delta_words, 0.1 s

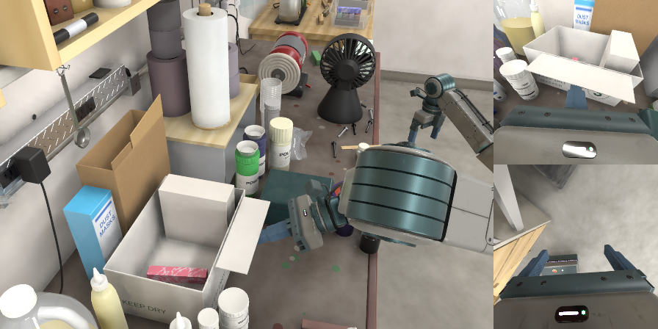R 620 802 1199, 0 100 0, 86 0 50, 110. L 31 635 585, -91 42 -2, -2 0 100, 0. Camera 1656, 0 61 80, 100 0 0

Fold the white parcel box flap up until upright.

R right 0 tipaway 0 L up 12 open 1
